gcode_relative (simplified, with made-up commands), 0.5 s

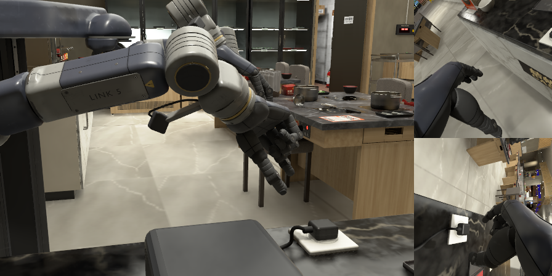R 674 -43 120, 54 15 -83, -22 98 3, 42, tips 15 8 124, 15 86 126, 6 44 74, -10 40 66, -21 39 60. L 480 179 176, 1 -3 -100, -88 -47 0, 96, tips 15 12 123, 21 -106 124, 4 -106 125, -13 -107 122, -28 -104 102. Camera 899 -631 326, -51 83 -23, 85 53 0

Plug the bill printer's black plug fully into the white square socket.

M2
